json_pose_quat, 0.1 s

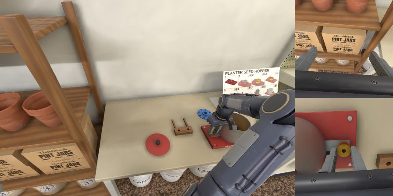R 317 -569 919, 1 0 -100, 22 98 0, 29. L 330 341 1137, 80 -17 -57, -23 -97 -4, 110. Base. Camera 49 -37 1548, 70 -31 -64, -41 -91 0
{"right": {"position": [0.317, -0.569, 0.919], "rotation": [0.003, 0.111, 0.994, 0.000], "gripper": 0.029}, "left": {"position": [0.330, 0.341, 1.137], "rotation": [0.035, 0.879, -0.115, 0.462], "gripper": 0.110}, "base": [0.000, 0.000, 0.000]}

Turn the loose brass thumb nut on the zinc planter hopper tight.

{"right": {"position": [0.315, -0.566, 0.919], "rotation": [-0.002, 0.344, 0.939, 0.001], "gripper": 0.000}, "left": {"position": [0.329, 0.341, 1.137], "rotation": [0.036, 0.878, -0.115, 0.463]}}
